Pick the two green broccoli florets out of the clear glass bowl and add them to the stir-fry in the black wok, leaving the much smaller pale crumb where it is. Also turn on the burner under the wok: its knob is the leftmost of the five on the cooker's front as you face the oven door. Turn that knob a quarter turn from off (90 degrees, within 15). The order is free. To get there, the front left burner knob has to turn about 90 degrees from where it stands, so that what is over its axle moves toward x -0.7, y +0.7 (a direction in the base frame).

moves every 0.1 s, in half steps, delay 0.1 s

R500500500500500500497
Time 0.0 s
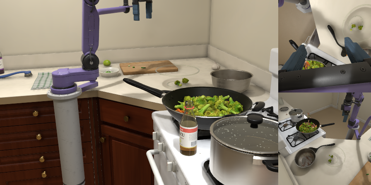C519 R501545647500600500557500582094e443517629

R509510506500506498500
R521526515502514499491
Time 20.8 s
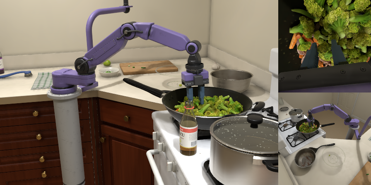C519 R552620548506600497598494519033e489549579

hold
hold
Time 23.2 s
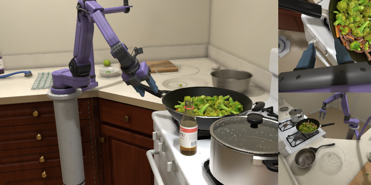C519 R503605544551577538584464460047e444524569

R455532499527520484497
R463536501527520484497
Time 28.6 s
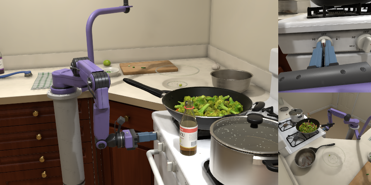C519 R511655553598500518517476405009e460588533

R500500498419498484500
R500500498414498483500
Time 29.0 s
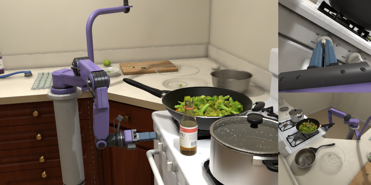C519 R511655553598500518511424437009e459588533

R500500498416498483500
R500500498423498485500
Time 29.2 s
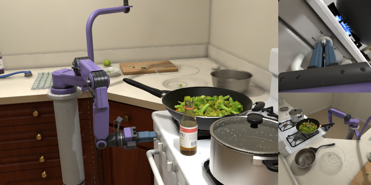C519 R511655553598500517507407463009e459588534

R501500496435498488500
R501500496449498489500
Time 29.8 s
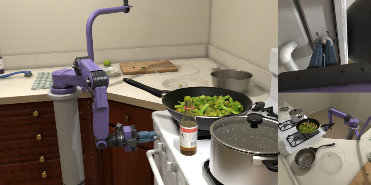C519 R511655553598500518500400498009e458588534

R500500500500500500500
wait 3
R500500500500500500525
hold
hold
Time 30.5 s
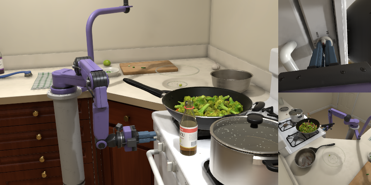C519 R511655553598500518500400498011e458588534

hold
hold
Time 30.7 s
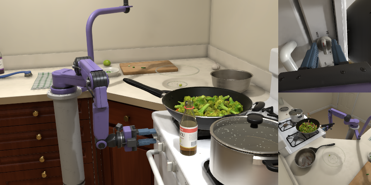C519 R511655553598500518500400498034e458588534

R486500497498500500500
R467500492496498499519
R446500486
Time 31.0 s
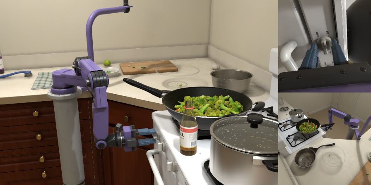C519 R510655552598500518500400499034e457588534

R430500485500500500529
R425500486
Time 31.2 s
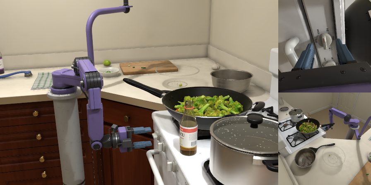C519 R503655550598500519500400500067e447588529

R429500487500500500512
R443498488
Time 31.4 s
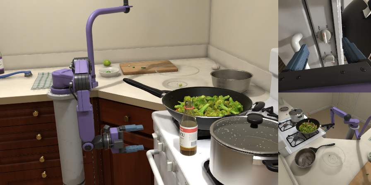C519 R494655549598500518500400500093e438589526

R461500492
R480500497
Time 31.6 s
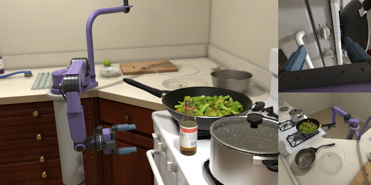C519 R489655548598500518500400500094e432589524

R494500499
hold
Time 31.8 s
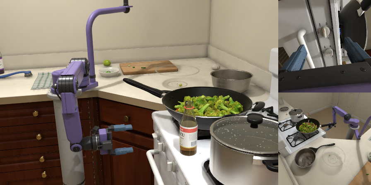C519 R487655548598500518500400500094e431589524

hold
hold
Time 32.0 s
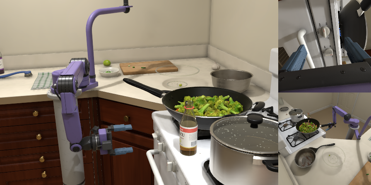C519 R487655548598500519500400500094e431589524

R500500500
hold
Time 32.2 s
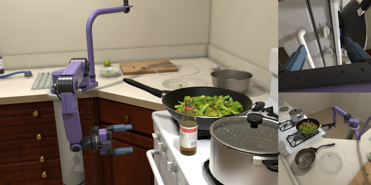C519 R487655547598500519500400500094e431589524

hold
hold
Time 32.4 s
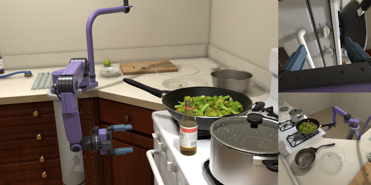C519 R487655548598500519500400500094e431589524

hold
hold
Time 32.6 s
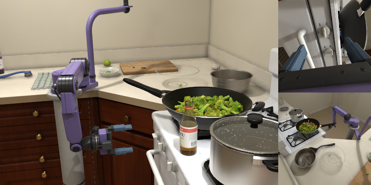C519 R487655547598500519500400500094e431589524

done
